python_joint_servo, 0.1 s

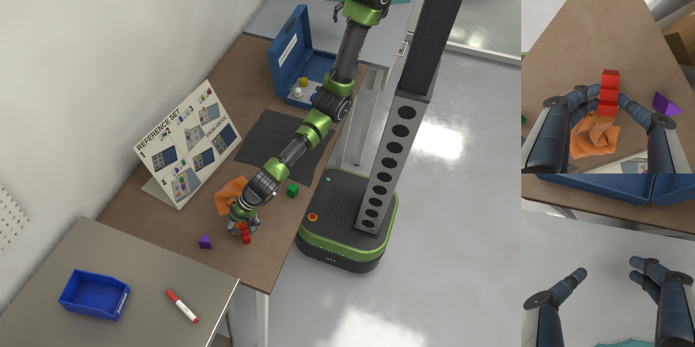R joints 58 8 83 -25 -103 -77, 289 -569 142, 20 14 -97, 95 23 23, 60, tips 0 -39 145, 12 38 146, -12 38 146. L joints 71 9 71 24 -46 141, 269 675 89, 0 0 -100, 72 69 0, 18, tips 0 18 144, 12 -17 146, -12 -17 146. Torso joints 831. Base. Camera -87 1353 1363, 25 -57 -78, -92 -39 -1
right.servo_j([1.004, 0.133, 1.456, -0.432, -1.797, -1.336])
right.gripper.move(0.060)
right.move_thumb(0.000, -0.039, 0.145)
right.move_index(0.012, 0.038, 0.146)
right.move_middle(-0.012, 0.038, 0.146)
left.servo_j([1.243, 0.160, 1.237, 0.425, -0.803, 2.454])
left.gripper.move(0.018)
left.move_thumb(0.000, 0.018, 0.144)
left.move_index(0.012, -0.017, 0.146)
left.move_middle(-0.012, -0.017, 0.146)
torso.move(0.831)
base.move(0.000, 0.000, 0.000)

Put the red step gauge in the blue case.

right.servo_j([1.005, 0.134, 1.455, -0.431, -1.796, -1.336])
left.servo_j([1.248, 0.108, 1.299, 0.576, -0.931, 2.163])
left.gripper.move(0.003)
left.move_thumb(0.000, 0.000, 0.137)
left.move_index(0.012, 0.000, 0.140)
left.move_middle(-0.012, -0.001, 0.140)
